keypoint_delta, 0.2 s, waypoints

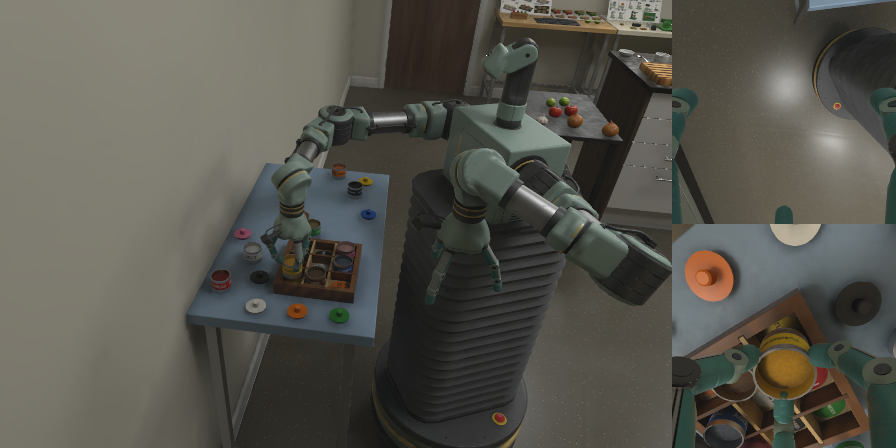R -79 822 1024, 0 100 0, -36 1 93, 44, tips 0 -30 145, 26 15 146, -26 15 146. L 260 643 762, 0 100 0, -29 0 96, 142, tips 0 82 147, 71 -41 147, -71 -41 147. Base. Camera 908, 2 57 82, 100 -4 0

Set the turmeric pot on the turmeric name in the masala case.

R501530499495501516505500489t500515494i478488490m521489491 L500500500500500500500500500
